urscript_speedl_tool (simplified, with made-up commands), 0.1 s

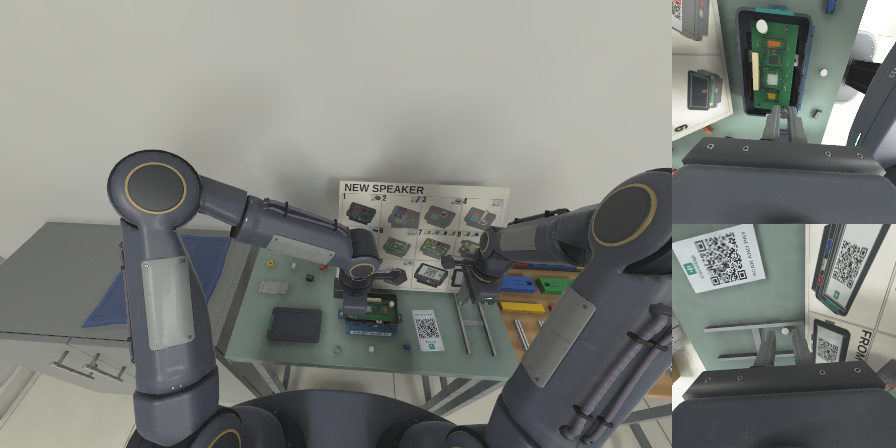R 336 651 339, 0 100 0, 6 0 100, 23. L 40 615 291, 0 100 0, -7 0 -100, 10. Base. Camera 695, 0 73 68, 100 0 0

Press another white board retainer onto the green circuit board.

right: speedl(in_tool([-0.013, -0.004, 0.001, 0.00, 0.00, 0.00]), a=5)
right: rq_move(202)
left: speedl(in_tool([0.000, 0.000, 0.000, 0.00, 0.00, 0.00]), a=5)
left: rq_move(255)
set_base([0.000, 0.000, 0.00])
